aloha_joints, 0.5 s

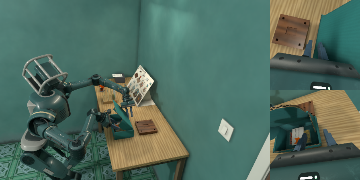R joints 88 44 -85 127 -139 79 78, 506 -105 131, 78 14 -62, 16 -99 -2, 54. L joints 99 23 -101 65 -58 57 -48, 618 37 105, 19 -56 -81, -98 -17 -10, 19. Torso joints 271. Base. Camera 477 -1218 1029, 12 87 -48, 99 -11 5
[1.721, 0.408, -1.759, 1.135, -1.018, 0.988, -0.842, 0.18, 1.535, 0.760, -1.485, 2.209, -2.429, 1.378, 1.353, 0.49, 0.271, 0.000, 0.000, 0.000]

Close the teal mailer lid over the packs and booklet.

[1.719, 0.423, -1.777, 1.188, -1.070, 0.933, -0.816, 0.18, 1.707, 0.765, -1.348, 2.222, -1.900, 1.573, 1.262, 0.50, 0.271, 0.000, 0.000, 0.000]
